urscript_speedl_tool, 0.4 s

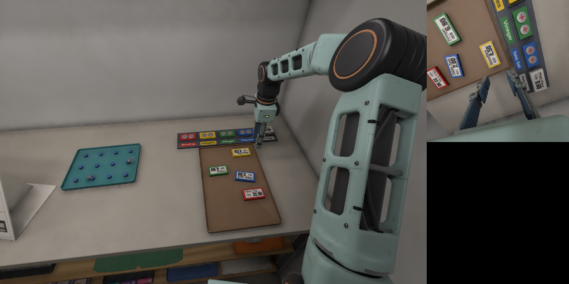R 175 557 578, 0 100 1, 1 -1 100, 47. Base. Camera 639, 0 70 71, 100 0 0

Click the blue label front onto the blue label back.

speedl(in_tool([0.085, -0.204, 0.005, -0.01, -0.02, 0.22]), a=5)
rq_move(168)
set_base([0.000, 0.000, 0.000])
